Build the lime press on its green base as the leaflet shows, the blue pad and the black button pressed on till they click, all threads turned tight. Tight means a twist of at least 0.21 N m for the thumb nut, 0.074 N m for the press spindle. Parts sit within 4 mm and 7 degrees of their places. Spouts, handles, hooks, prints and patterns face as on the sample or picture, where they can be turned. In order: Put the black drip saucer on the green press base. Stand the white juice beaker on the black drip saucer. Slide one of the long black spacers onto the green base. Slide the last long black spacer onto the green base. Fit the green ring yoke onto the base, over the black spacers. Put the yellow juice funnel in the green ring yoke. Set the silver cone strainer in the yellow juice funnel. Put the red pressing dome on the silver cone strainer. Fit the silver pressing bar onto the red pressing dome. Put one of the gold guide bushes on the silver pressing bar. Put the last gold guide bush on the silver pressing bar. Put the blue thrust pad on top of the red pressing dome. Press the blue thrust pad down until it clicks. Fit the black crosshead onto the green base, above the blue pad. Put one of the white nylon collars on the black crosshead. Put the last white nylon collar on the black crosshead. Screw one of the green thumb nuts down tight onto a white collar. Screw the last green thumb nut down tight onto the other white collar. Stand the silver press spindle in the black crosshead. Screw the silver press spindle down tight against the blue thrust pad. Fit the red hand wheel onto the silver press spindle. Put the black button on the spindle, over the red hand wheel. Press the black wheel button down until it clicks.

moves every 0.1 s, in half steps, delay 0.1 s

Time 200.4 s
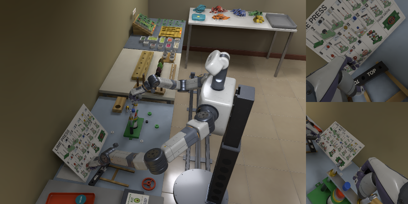C538 R471771592473595485406471483000t521544580i518546624m506543574r490540567l478539560e566770647 L424816484500600500592500460059t515490624i524416625m506416625r490460566l479461560e510734435

R498502502
Ri500501500
R506502499
R526510499502498496500
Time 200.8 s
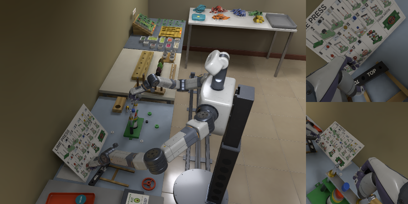C538 R470771592474595485406472483000t521544580i518546624m506543574r490540567l478539560e565770647 L424816484500600500592500460059t515490624i524416625m506416625r490460566l479461560e510734435

R548524500507494493500
R566540502509492491500i500502501
R576554503509490489500
R576566503510490487500
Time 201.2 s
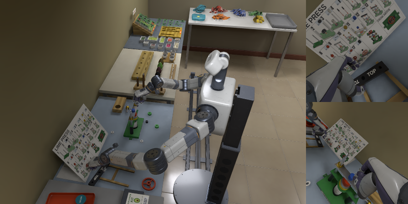C538 R481777592479597489405477478000t521544580i518546624m506543574r490540567l478539560e571771650 L424816484500600500592500460059t515490624i524416625m506416625r490460566l479461560e510734435

R568576504508492485500
R560582505508492487500
R556584507507492489500
R558586507505492489500
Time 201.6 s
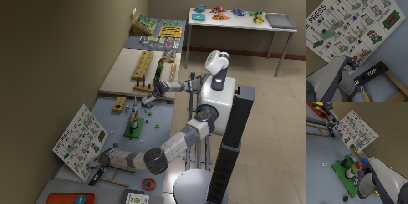C538 R494791593488599494405487472000t521544580i518548625m506543574r490540567l478539560e582775654 L424816484500600500592500460059t515490624i524416625m506416625r490460566l479461560e510734435

R558586505505494489500
R556586505505494491500
R554582505505492491500
R548570502505492493500e539500509
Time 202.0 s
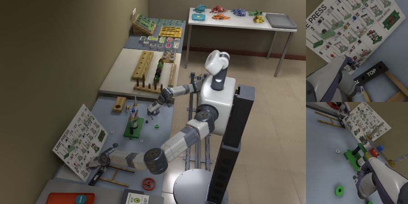C538 R508811595496600498406496466000t521544580i518548625m506543574r490540567l478539560e594777656 L424816484500600500592500460059t515490624i524416625m506416625r490460566l479461560e510734435

R536554502505496495500
R520532500502498496500
hold
hold
